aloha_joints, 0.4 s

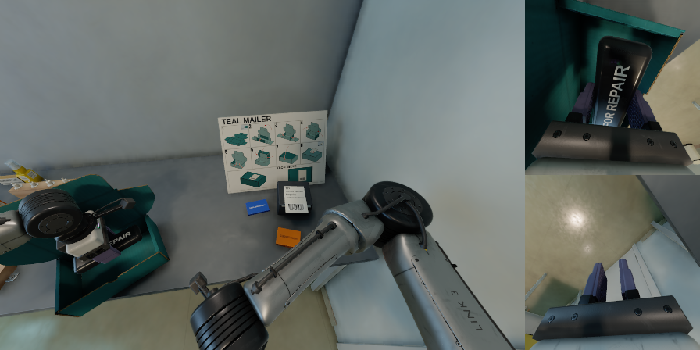R joints 88 6 -87 132 90 -93 66, 250 40 898, 0 0 -100, 86 -50 0, 22. L joints 115 76 -122 117 92 -81 -12, 422 412 879, 0 0 -100, -78 -62 0, 52. Torso joints 206. Head 0 47. Camera 240 0 1355, 68 0 -73, 0 -100 0
[2.016, 1.325, -2.121, 2.041, 1.612, -1.421, -0.218, 0.55, 1.538, 0.100, -1.522, 2.301, 1.577, -1.631, 1.157, 0.24, 0.206, -0.001, 0.821]

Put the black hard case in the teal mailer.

[2.024, 1.383, -2.116, 2.052, 1.602, -1.451, -0.272, 0.52, 1.537, 0.097, -1.522, 2.301, 1.577, -1.630, 1.160, 0.24, 0.206, 0.002, 0.821]
